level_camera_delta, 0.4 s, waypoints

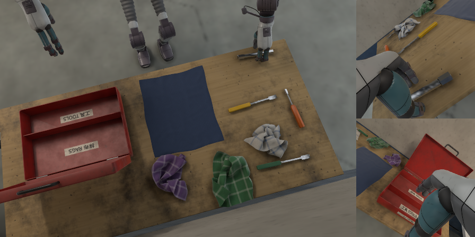R -498 849 595, 0 100 0, 31 0 -95, 119, tips 21 -14 152, 30 130 154, 6 130 155. L 354 1189 711, 0 100 0, -15 0 99, 50, tips 21 -23 153, 30 -93 154, 6 -93 154. Base. Camera 2020, -3 96 29, 100 4 0

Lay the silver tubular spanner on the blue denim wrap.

R500500500 L500513500500500500499t500500500i500500500m500501500 B500500500
